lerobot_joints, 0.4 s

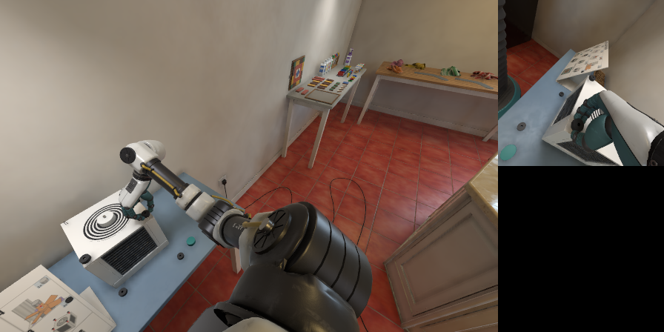R joints 35 20 84 56 -107 -64, 518 -261 233, 0 0 -100, 23 97 0, 18, tips 15 27 124, 24 60 125, 7 60 125, -10 43 56, -22 41 51. Torso joints 446. Base. Head -64 42. Camera 29 -79 795, 33 -67 -67, -90 -44 0
{"j1.pos": 35.0, "j2.pos": 19.6, "j3.pos": 83.9, "j4.pos": 56.4, "j5.pos": -107.1, "j6.pos": -63.5, "grip.pos": 19, "thumb_x.pos": 15.3, "thumb_y.pos": 26.5, "thumb_z.pos": 124.4, "index_x.pos": 23.9, "index_y.pos": 59.9, "index_z.pos": 125.2, "middle_x.pos": 6.7, "middle_y.pos": 59.6, "middle_z.pos": 125.3, "ring_x.pos": -10.0, "ring_y.pos": 43.1, "ring_z.pos": 55.9, "little_x.pos": -21.7, "little_y.pos": 41.5, "little_z.pos": 51.0, "t1.pos": 445.7, "forward.pos": 0.0, "left.pos": 0.0, "turn_left.pos": 0.0, "pan.pos": -63.9, "tilt.pos": 42.0}

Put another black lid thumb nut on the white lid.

{"j1.pos": 34.5, "j2.pos": 19.3, "j3.pos": 83.1, "j4.pos": 55.8, "j5.pos": -106.1, "j6.pos": -64.5, "grip.pos": 4, "thumb_x.pos": 16.6, "thumb_y.pos": 40.6, "thumb_z.pos": 121.1, "index_x.pos": 22.6, "index_y.pos": 52.9, "index_z.pos": 123.0, "middle_x.pos": 6.2, "middle_y.pos": 52.6, "middle_z.pos": 122.4, "ring_x.pos": -10.1, "ring_y.pos": 43.4, "ring_z.pos": 55.7, "little_x.pos": -21.1, "little_y.pos": 40.6, "little_z.pos": 51.8, "t1.pos": 445.7, "forward.pos": -0.2, "left.pos": 0.0, "turn_left.pos": 0.0, "pan.pos": -63.8, "tilt.pos": 42.0}
